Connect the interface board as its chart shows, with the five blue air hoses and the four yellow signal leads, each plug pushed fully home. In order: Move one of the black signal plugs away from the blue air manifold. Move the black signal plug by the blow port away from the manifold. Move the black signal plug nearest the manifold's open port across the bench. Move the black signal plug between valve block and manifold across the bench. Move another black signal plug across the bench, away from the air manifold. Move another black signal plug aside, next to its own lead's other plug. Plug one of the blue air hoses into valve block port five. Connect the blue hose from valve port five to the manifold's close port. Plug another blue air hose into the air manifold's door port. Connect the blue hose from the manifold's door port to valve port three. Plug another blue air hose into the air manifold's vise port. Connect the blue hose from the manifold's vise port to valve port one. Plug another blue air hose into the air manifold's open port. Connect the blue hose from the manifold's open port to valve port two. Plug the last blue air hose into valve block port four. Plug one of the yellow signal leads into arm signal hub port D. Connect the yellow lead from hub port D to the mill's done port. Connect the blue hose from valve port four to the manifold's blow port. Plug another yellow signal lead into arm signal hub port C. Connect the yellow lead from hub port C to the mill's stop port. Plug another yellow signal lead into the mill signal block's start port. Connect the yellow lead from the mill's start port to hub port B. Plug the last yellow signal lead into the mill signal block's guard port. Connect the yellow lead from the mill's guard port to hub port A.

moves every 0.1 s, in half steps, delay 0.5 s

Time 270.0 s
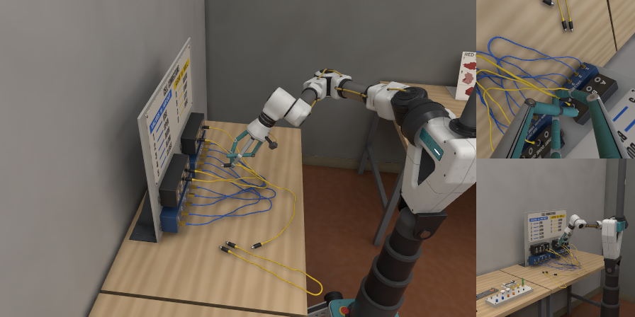C537 R499708513450587493414450488025t500541669i507504699m493504698e591661589

R488564616502514501500
R482574602502510501500
R464570577
R445556552
R435532528
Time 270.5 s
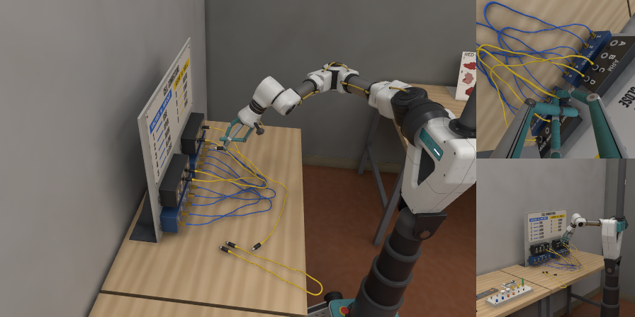C537 R491708538450587501413450502025t500541669i507504699m493504698e598656594

R438516513
R459504503
R480498501
hold
hold
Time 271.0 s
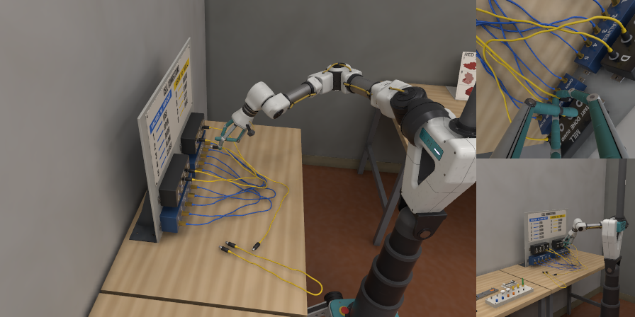C537 R484722558451587505413450507025t500541669i507504699m493504698e603657596

R502496497
hold
hold
R494496498500502500500
R484494499500504500500
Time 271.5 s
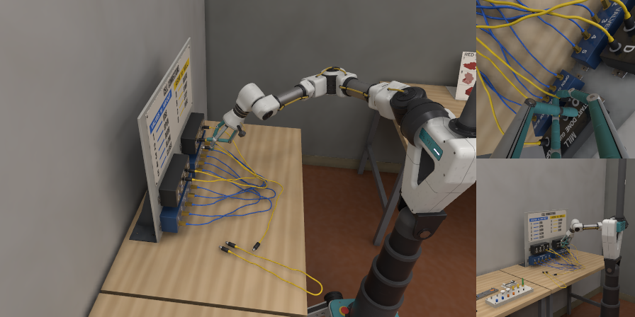C537 R477723560450587505414450507025t500541669i507504699m493504698e598660593

R478492500500506500500
R480492498500506500500
R484494499
R487496498
R488496499
R488496499
R491496499
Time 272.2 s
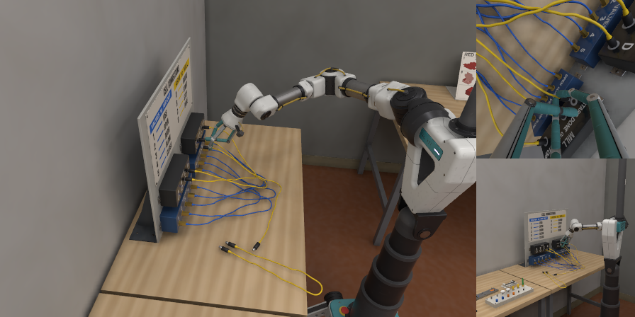C537 R475723560450587505414450508025t500541669i507504699m493504698e596661592

R491498499
R490498500
R488498499
hold
hold
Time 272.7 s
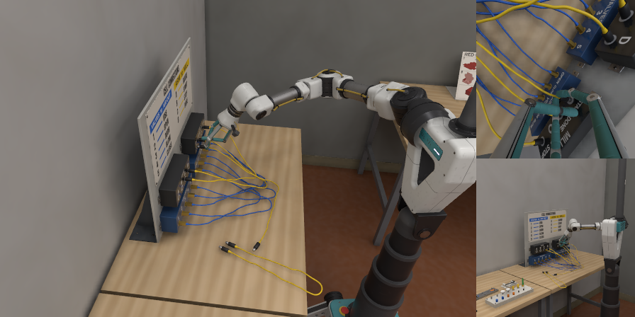C537 R472723560451587506414450510025t500541669i507504699m493504698e593662590

hold
hold
R497496498
hold
R496496499500500503500
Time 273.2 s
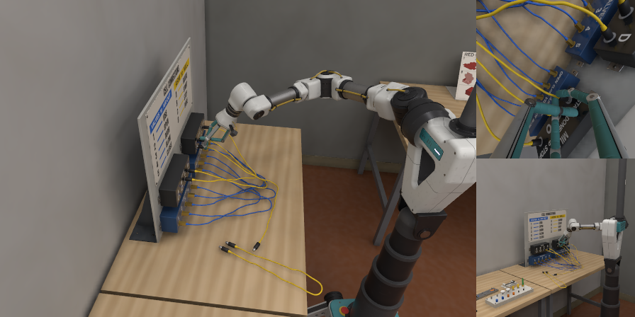C537 R470723560451587506414450510024t500541669i507503698m493503698e592662589

R491496499500500510500
R488496499503500517500
R486496500503500524500e521500512
R483494500503500524500
R478492500501500520500i490501498m510501498
R476490500i485505496m516504497
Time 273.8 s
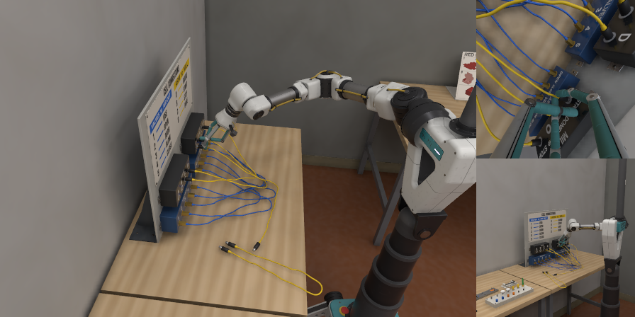C537 R470723560451587507414450510024t500541669i507502698m493502698e591662589

R477492498i479510495m522509496
R484494499i478509494m524508495
R497496498500500503500i476508493m526507493
R505500496i474507492m527506492
R513500495499500494500
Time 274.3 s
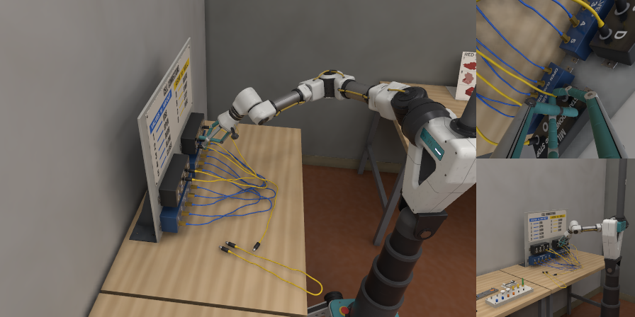C537 R468723561440580508421440509027t500541669i507494697m492494696e595663591

R518502495499500487500
R515500496499500487500
hold
hold
hold
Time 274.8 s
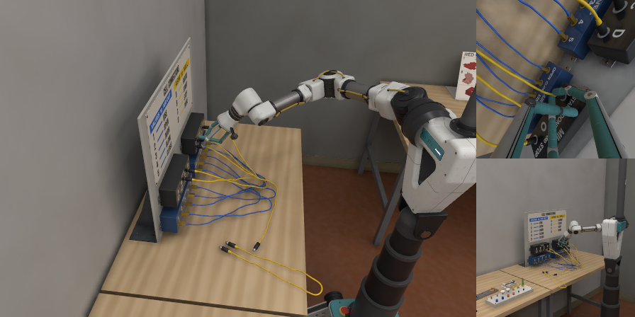C537 R467722561439579508421439509025t500541669i507495697m493495697e595663591

hold
Ri507504500m493504500
R505496496i513507500m488507500
Ri513506499m487507499
Ri508504500m491504500
Ri498499500m501499500
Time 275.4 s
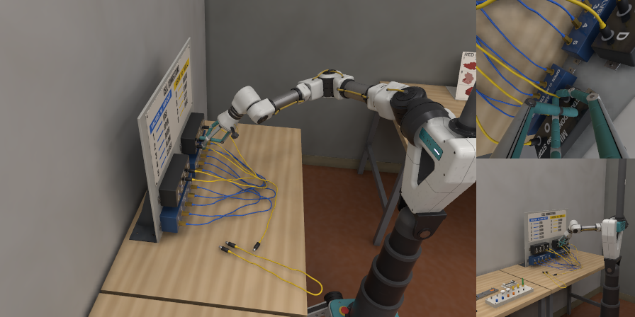C537 R469723561444583507418444510024t500541669i508503699m494503699e595662591

Ri494498501m505497501
Ri494498501
Rm503499500
hold
hold
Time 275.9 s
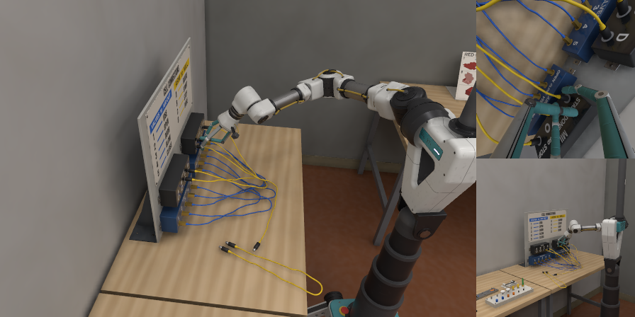C537 R470723560444583507418444510044t500541669i520510699m481511699e595662591

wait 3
R503498500
hold
hold
R519476494
R537458482500498500500
R561450457500492500500
R578462430501484498500
R582482403500474497500
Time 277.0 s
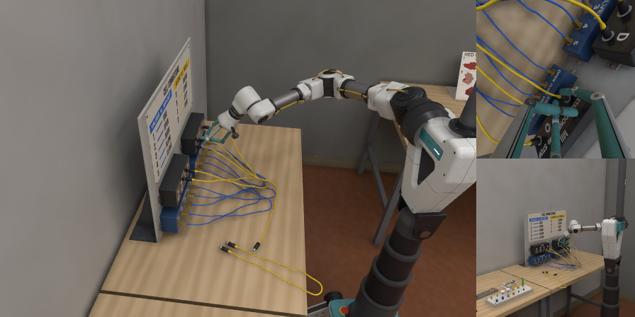C537 R470723561444583507418444510035t500541669i514508700m486508699e595662591

R578498388500468497500
R563510381501460496500
R552516376501456496500
R544520374501452496500e486506493
R539522374501450496500
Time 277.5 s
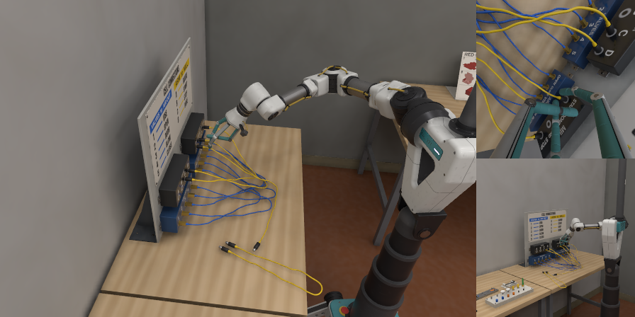C537 R479717554444583505417444506035t500541669i514508700m486508699e599659594

R538522375500450497500
R536522374500450497500
R538524373501450496500
R536522374502450497500
R540524377502450497500
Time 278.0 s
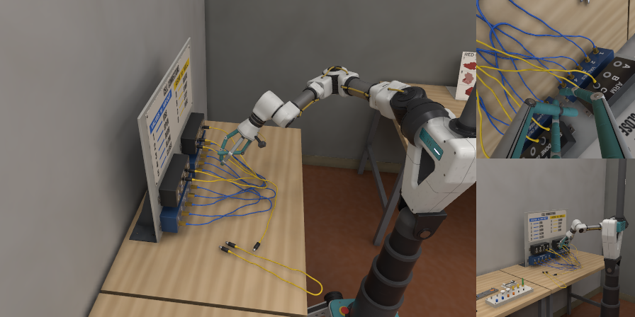C537 R490720529447584490418446482035t500541669i514508700m486508699e600660594

R546526378500450497500
R561534384500456497500
R575542392500462497500
R590548399501468498500e488528482
R595550405501470498500
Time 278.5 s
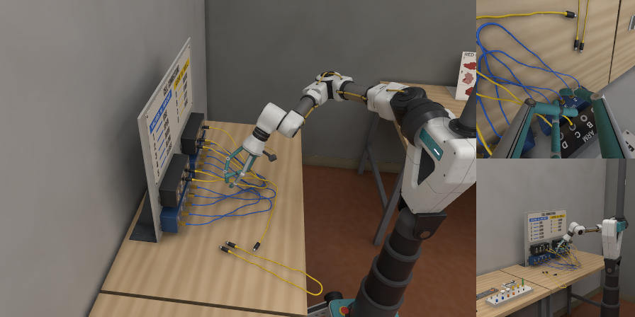C537 R498725503455585474428448455035t500541669i514508700m486508699e594664590

R594550414501472498500
R586548426500476497500
R563550449498484499500
R537548467498490499500
R517536485500496500500
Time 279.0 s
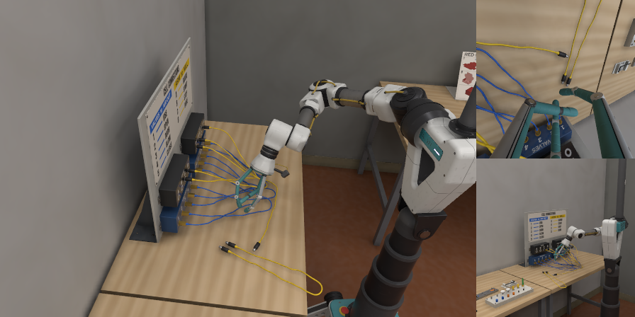C537 R511733481466586463442449436035t500541669i514508700m486508699e588670584

hold
hold
hold
hold
R500520497500496500500
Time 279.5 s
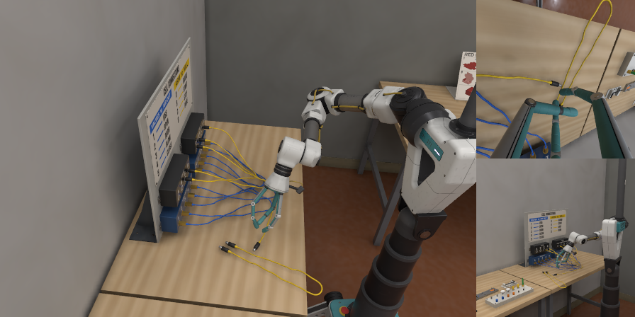C537 R525743469472587459451450429035t500541669i514508700m486508699e587677580

R498540496500490500500
R499560494500486500500
R499566494500486500500
R501558496
R500546497
R501526498
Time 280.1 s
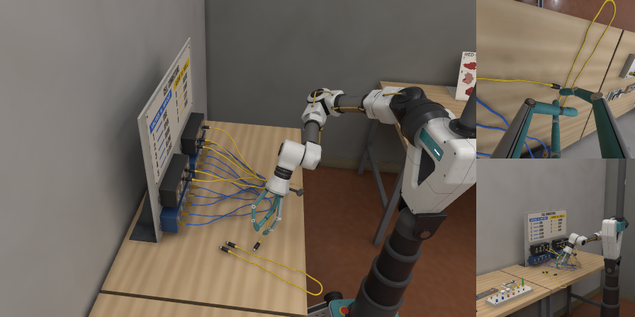C537 R525745469472587459451450429035t500541669i514508700m486508699e587678580

hold
R501502498
hold
hold
hold
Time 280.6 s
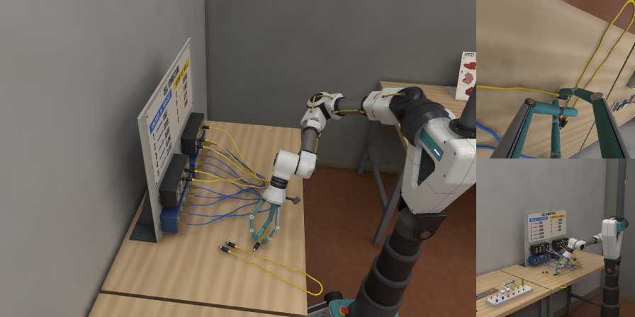C537 R525757468475587457456450425035t500541669i514508700m486508699e587682578

Ri489494498m511494498
Ri487492496m513492497
Ri488493496
Ri483491494m514493495
Ri478490491m520491492
Ri476490489m524491490
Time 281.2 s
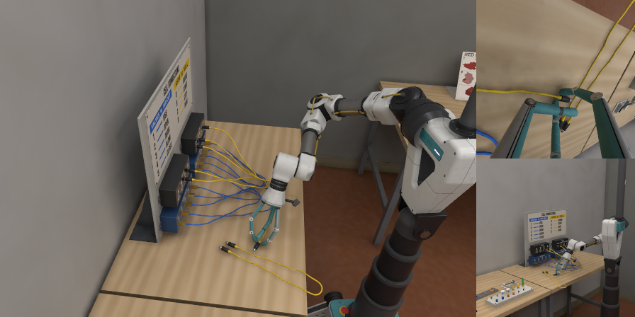C537 R525759468475587457457450425035t500541669i513508700m487508699e588683578

Ri475492488m526493488
Ri473495488m528496488
Ri471498488m529499488
hold
hold
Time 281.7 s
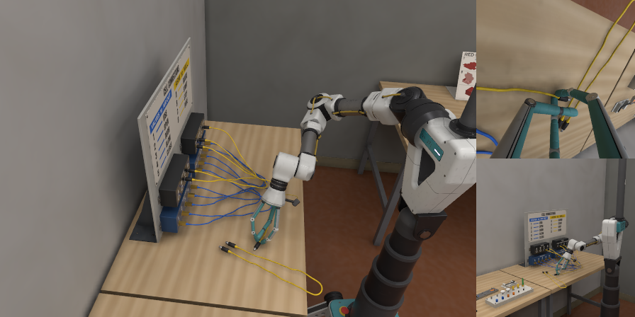C537 R524758468475586456457450425024t500541669i507500698m493500698e588683578

hold
R504492501515500493500
R505482503527500485500
R505474503538498477500
R505470503542500475500
R503470500544500475500
R502464497543500476500e418466428
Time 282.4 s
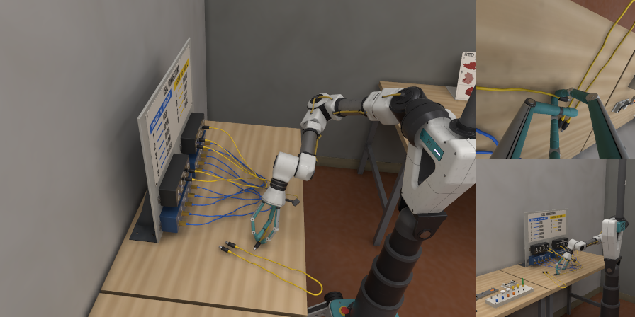C537 R525758468475587457457450425023t500541669i507501698m493501698e588683578

R501436498531498483500
R499410504520500489500
R491402513508510499500
R479416520501522506500
R463438525495534511500
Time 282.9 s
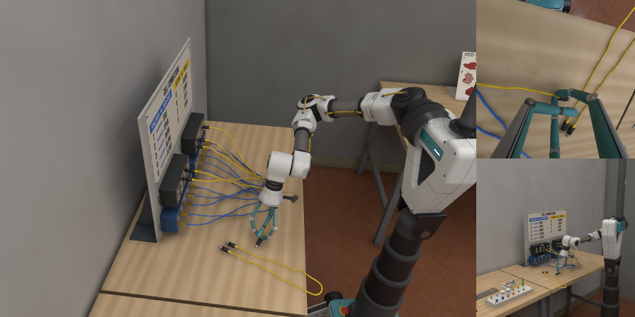C537 R526755470487596476452473417023t500541669i507501698m493501698e576680569

R455458527493540514500
R448468529493544514500
R446474528493546514500
R445476527491546516500
R445478527493546517500
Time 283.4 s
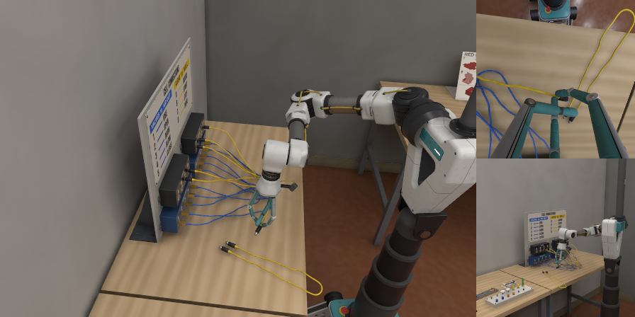C537 R524740473492599490445487417023t500541669i507501698m493501698e567672563

R445476527493546517500
R445476527493546517500
R443476526493546517500e506498509
R443476526493546517500
R443476526493546517500
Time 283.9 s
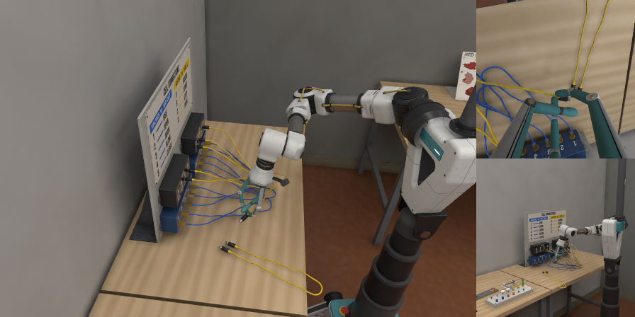C537 R514734478481597489427478436023t500541669i507501698m493501698e570670567

R443476526493546517500
R444476524493546517500
R444476524492546519500
R442478523492544519500
R441480522493544517500
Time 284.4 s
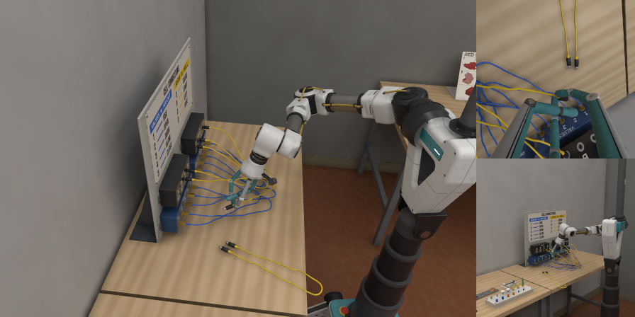C537 R500729485465594493413465466023t500541669i507501698m493501698e571671568

R431486522494534513500
R421490518496524509500
R422494514e480494476
R433498509e480490479
R456498504
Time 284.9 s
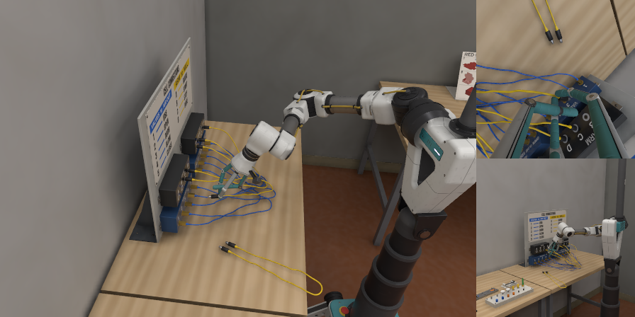C537 R487725491454589501411454496023t500541669i507501698m493501698e570672566

hold
hold
hold
hold
hold
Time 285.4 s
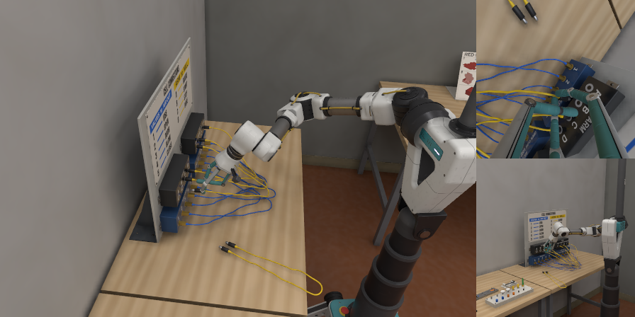C537 R473724495451587505414450509023t500541669i507501698m493501698e566673561

hold
R493494500
R484492501
R477490501
R477490501
R482492502
R486494500
R488496499
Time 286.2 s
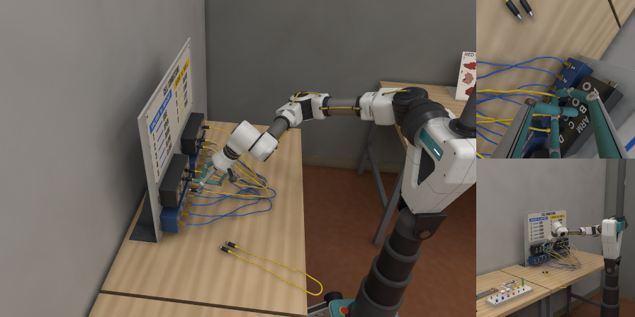C537 R470724495450586505414450509023t500541669i507501698m493501698e565672560

R488496499
R491496499
R491496499
R488498499
R487498501
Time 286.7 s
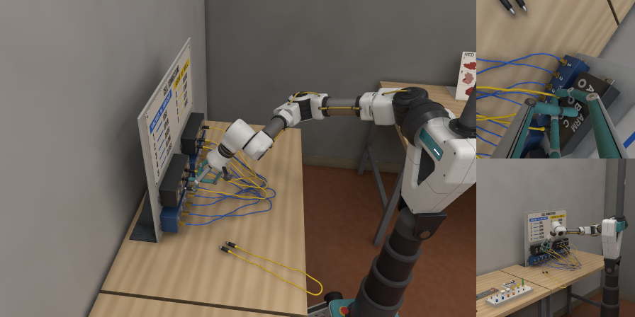C537 R466723496450587505414450509023t500541669i507501698m493501698e563671558

hold
R493496500
hold
hold
hold
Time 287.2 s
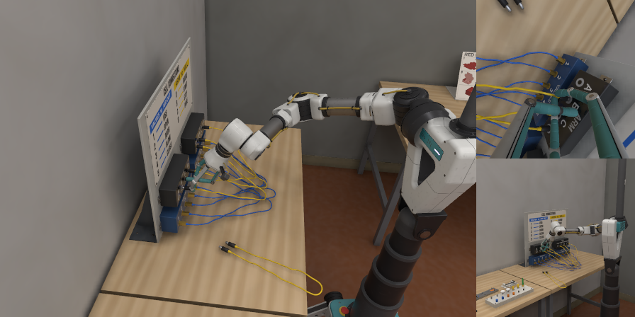C537 R464723496450587505414450509023t500541669i507500698m493500698e563671557

R493498503501502508500
R489498502501502516500
R486498502503500524500
R483496503503500524500
R479496502503500519500
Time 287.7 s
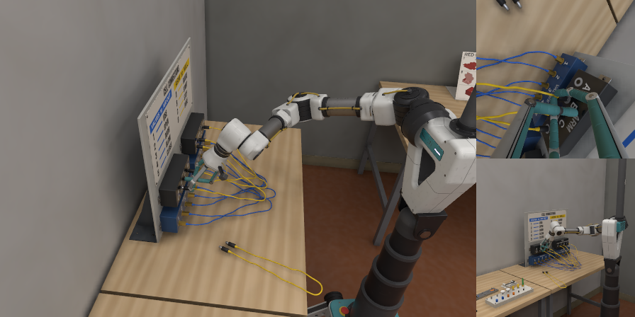C537 R463723496450587505414450509023t500541669i507499698m493499698e562671557

R476496503
R477496501
R484496501
R497496500
R507498500499500502500
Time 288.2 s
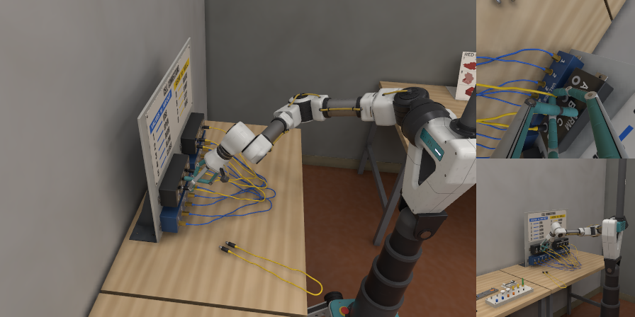C537 R461722496443582506419442509025t500541669i507495696m493495696e564673558

R513500499499500494500
R518500498498500489500
R516500499499500487500
hold
hold
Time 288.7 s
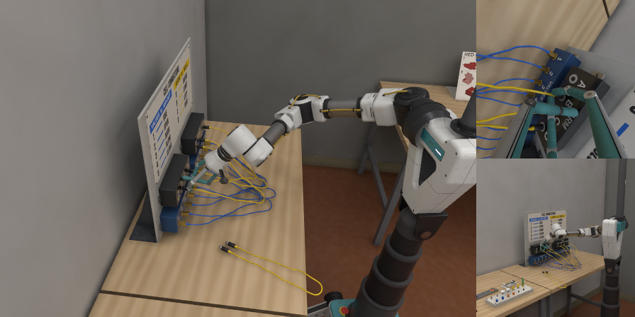C537 R459722496439579507421439508028t500541669i506493696m493493696e564674558

hold
hold
Ri509505500m491505500
Ri512507499m488507499
R504496498i511506498m489506498
